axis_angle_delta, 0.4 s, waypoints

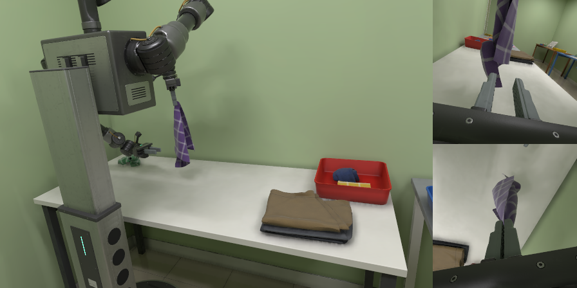R 426 -40 406, 5 -7 -100, 79 61 -1, 2. L 415 112 148, -1 -100 2, -100 1 0, 27. Base. Camera -743 -928 636, 83 48 -30, 48 -87 -8

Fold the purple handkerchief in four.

right position: 0.3 0.2 0.0; rotation: 0.02 -0.01 1.00 14.5; gripper: 0.0
left position: 0.0 -1.1 0.1; rotation: -0.45 0.12 -0.88 1.6
base: 0.0 0.0 0.0
